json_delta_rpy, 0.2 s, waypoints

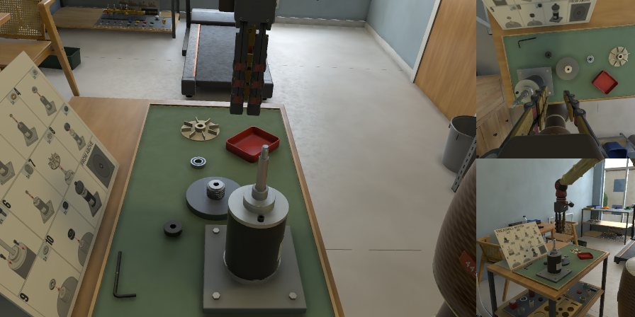R 593 -205 283, 1 -1 -100, -29 -96 1, 36. Base. Camera 790 340 568, -27 -77 -57, -95 29 6

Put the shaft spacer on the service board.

{"arm": {"position": {"x": 2.6, "y": 59.7, "z": 12.5}, "rotation": {"roll": 0.5, "pitch": 0.2, "yaw": 4.0}}, "base": {"forward": 0.2, "left": -0.1, "turn_left": 0.0}}
